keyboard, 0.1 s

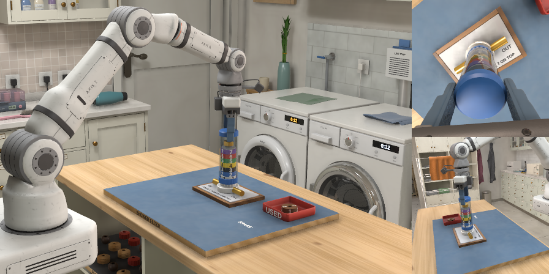R 71 474 1875, -1 100 -1, 11 0 -99, 57. Camera 683, 0 25 97, 100 -1 0

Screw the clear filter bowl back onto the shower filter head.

> e6 x11
